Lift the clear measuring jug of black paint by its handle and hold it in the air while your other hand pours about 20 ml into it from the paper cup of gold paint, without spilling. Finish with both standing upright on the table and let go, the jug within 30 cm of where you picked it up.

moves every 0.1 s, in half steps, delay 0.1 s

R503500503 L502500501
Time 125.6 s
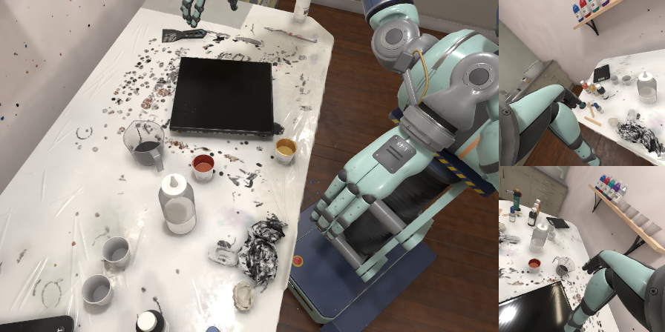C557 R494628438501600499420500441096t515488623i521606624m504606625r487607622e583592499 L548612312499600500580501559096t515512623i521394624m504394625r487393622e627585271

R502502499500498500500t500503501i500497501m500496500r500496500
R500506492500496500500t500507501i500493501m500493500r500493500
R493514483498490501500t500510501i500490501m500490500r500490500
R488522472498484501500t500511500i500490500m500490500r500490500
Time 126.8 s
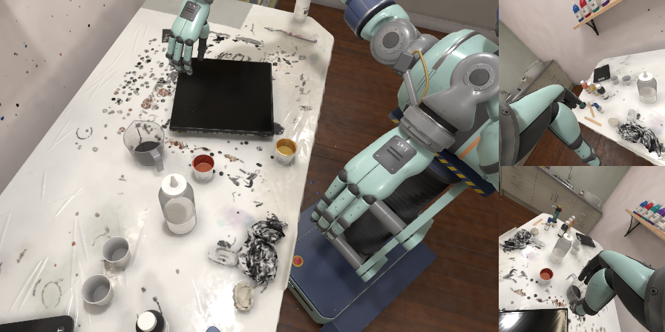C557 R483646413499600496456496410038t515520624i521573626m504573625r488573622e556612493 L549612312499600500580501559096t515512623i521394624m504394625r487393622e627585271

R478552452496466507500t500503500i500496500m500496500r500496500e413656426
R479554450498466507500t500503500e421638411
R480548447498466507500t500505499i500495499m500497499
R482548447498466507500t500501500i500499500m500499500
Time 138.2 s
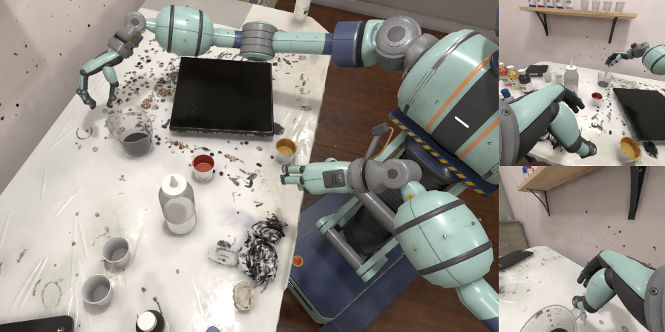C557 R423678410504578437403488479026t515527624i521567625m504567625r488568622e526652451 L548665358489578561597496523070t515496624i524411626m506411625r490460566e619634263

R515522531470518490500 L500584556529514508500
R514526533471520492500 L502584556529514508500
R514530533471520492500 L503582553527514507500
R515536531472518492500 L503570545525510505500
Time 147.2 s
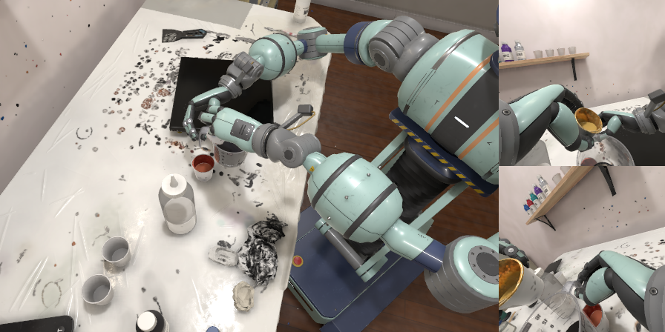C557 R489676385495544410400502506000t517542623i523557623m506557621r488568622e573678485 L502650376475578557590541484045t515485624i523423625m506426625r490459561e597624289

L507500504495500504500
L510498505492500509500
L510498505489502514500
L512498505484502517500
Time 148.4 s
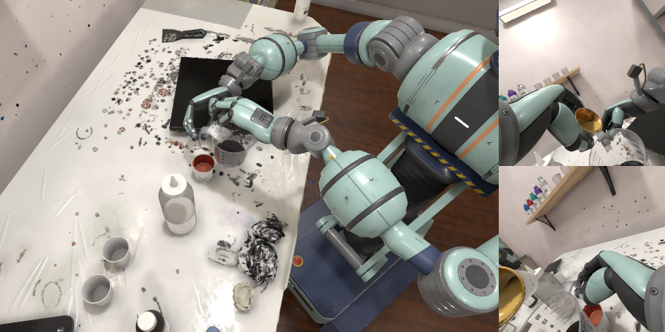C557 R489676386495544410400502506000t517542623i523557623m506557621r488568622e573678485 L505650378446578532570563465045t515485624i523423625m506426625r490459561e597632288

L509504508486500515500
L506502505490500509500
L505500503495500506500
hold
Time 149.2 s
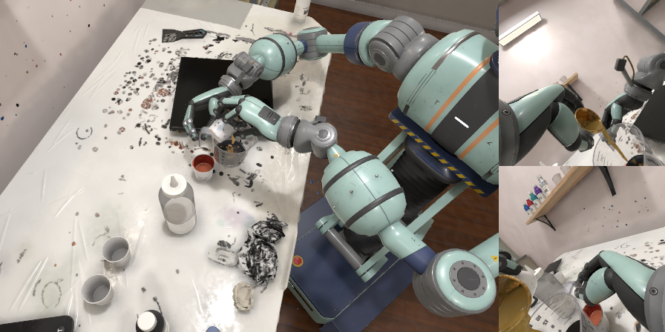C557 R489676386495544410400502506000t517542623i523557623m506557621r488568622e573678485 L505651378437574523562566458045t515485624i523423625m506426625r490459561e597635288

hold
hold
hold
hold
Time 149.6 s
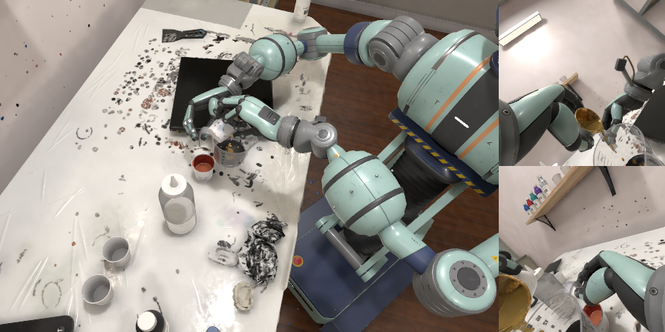C557 R489676386495544410400502506000t517542623i523557623m506557621r488568622e573678485 L505651378437574523562566458045t515485624i523423625m506426625r490459561e597635288

hold
hold
hold
hold
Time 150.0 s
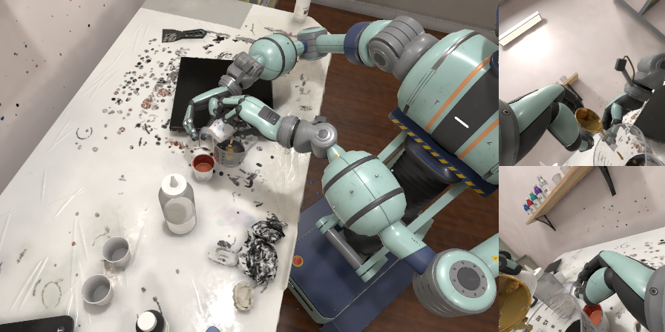C557 R489676386495544410400502506000t517542623i523557623m507557621r488568622e573678485 L505651378437574523562566458045t515485624i523423625m506426625r490459561e597635288

hold
hold
hold
hold
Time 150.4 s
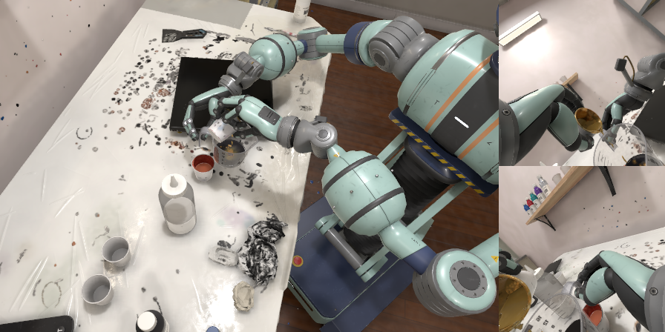C557 R489676386495544410400502506000t517542623i523557623m507557621r488568622e573678485 L505651378437574523562566458045t515485624i523423625m506426625r490459561e597635288

L502498501503500497500
L500496500506500492500
L497494497511500488500
L497492497516500483500
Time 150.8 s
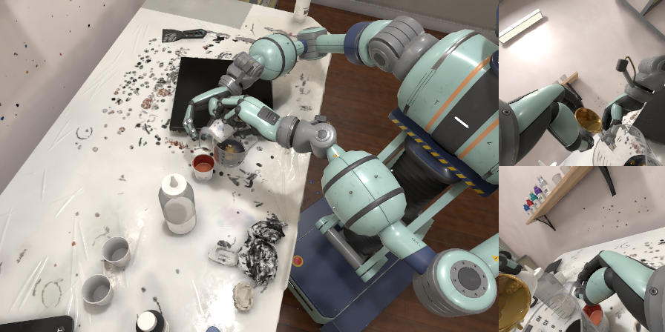C557 R489676386495544410400502506000t517542623i523557623m507557621r488568622e573678485 L505651378439575525564565459045t515485624i523423625m506426625r490459561e597635288

L496492495521500479500e501476496
L497492497521500479500
L496494495520500477500
L499496496522500477500
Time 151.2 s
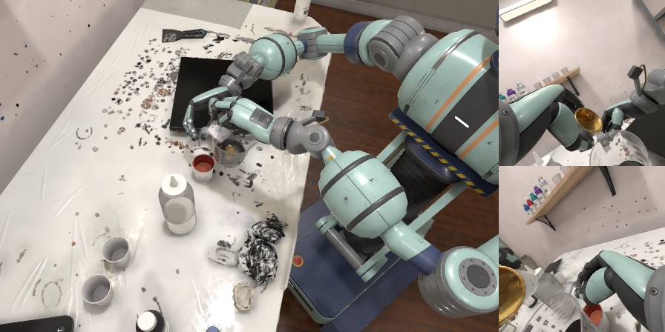C557 R489676386495544410400502506000t517542623i523557623m507557621r488568622e573678485 L504650377450579536573561468045t515485624i523423625m506426625r490459561e597630288

L499496496522500477500
L499498498520500477500
L501498498519500480500
L504502501518500482500
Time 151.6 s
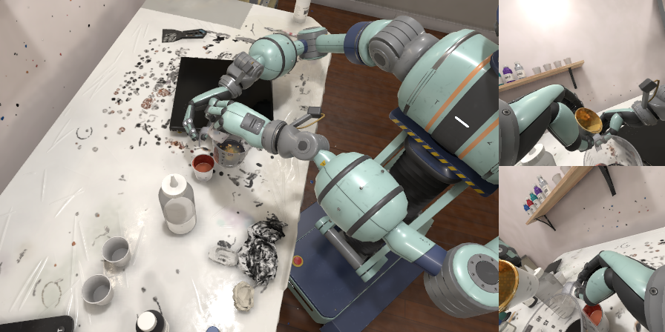C557 R489676386495544410400502506000t517542623i523557623m507557621r488568622e573678485 L503649377464579549583551477045t515485624i523423625m506426625r490459561e598626287

L504502501514500485500
L505502503509500489500
hold
hold
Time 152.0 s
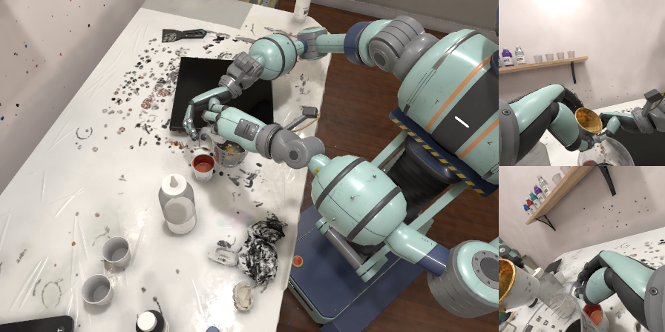C557 R489676386495544410400502506000t517542623i523557623m507557621r488568622e573678485 L503649376473577558588544483045t515485624i523423625m506426625r490459561e598624287

L507500504
hold
hold
hold
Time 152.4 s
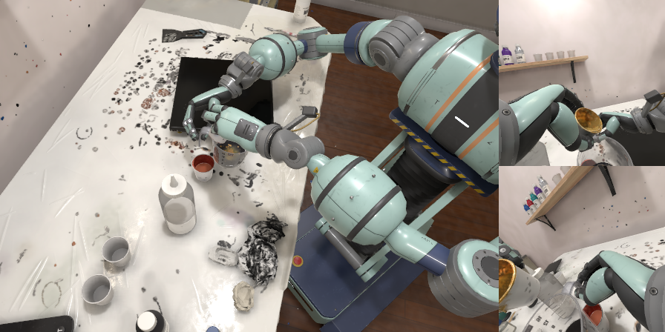C557 R489676386495544410400502506000t517542623i523557623m507557621r488568622e573678485 L503649376473577558588543483045t515485624i523423625m506426625r490459561e598623287

hold
L507500504
hold
R498498507 L512500505500502500500
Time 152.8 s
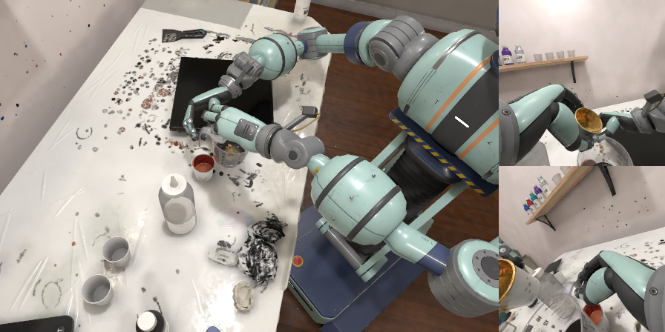C557 R489676386495544410400502506000t517542623i523557623m507557621r488568622e573678485 L503649376473577558588543483045t515485624i523423625m506426625r490459561e598623287

R489496512 L518500505e501496498
R475496520 L527498507502500499500e504498493
R461494530 L536498510503500497500e507510488
R445494539 L546500514505498494500e508520485
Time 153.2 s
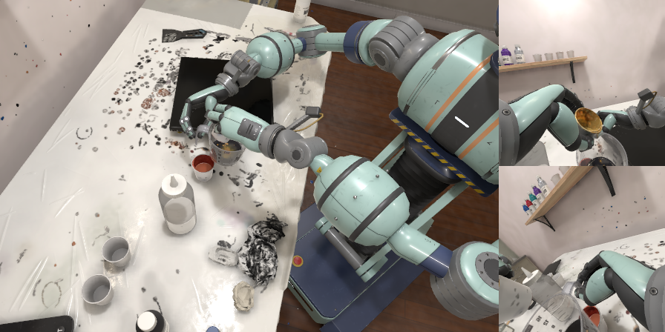C557 R485676388496544410400502506000t517542623i523557623m507557621r488568622e571676486 L506649377474577559588544483045t515485624i523423625m506426625r490459561e598623286

R432494543499502498500 L556502519508498491500e513522480
R421494544 L563504521513498488500
R415492544501504498500 L565506522516496485500
R413496543501504498500 L566514524518496482500
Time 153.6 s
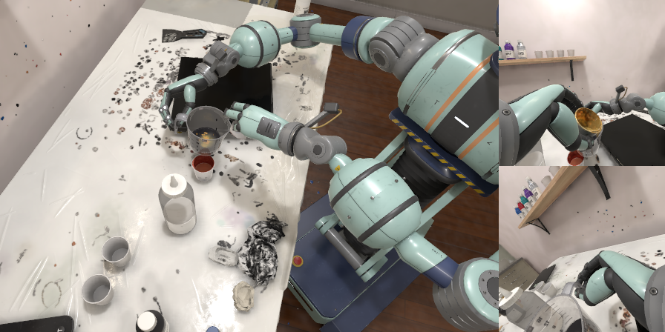C557 R470675396495544410400503506000t517542623i523557623m507557621r488568622e564668488 L516649380477574563591539487045t515485624i523423625m506426625r490459561e601629282

R412498541501504498500 L564518525522496481500
R413504538501506498500 L562528525523496479500
R414510534499506496500 L562538525522496477500e517562495
R417518529499506496500 L558550527524494476500e520568498
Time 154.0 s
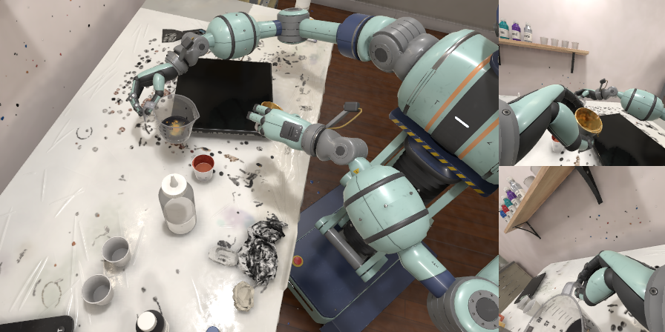C557 R450676404494545411401505509000t517542623i523557623m507557621r488568622e553662483 L530653385485566573596527496045t515485624i523423625m506426625r490459561e604642280

R421526523501506498500 L554564526524494476500e528582502
R432534518501504498500 L549580523521496479500e535590506
R443542513501504498500 L542590521516498485500e540588507
R460548506 L532592518511498488500e540578509
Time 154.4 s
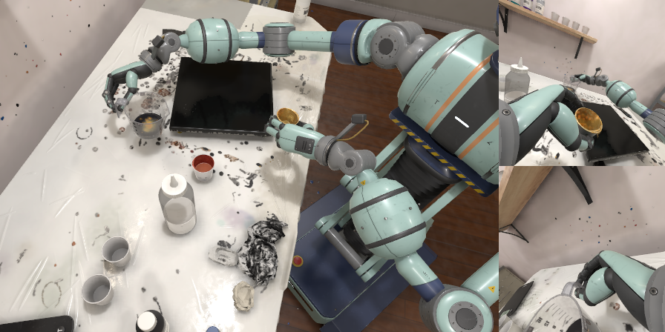C557 R432682409492545411401507512000t517542623i523557623m507557621r488568622e542665469 L541666390492554584599510503045t515485624i523423625m506426625r490459561e610660281

R474548504 L525590513508498491500e538562508
R486542502499502498500 L517580509e531544505
R494536502 L512570507e524532503
R501530502 L507556504e518520503
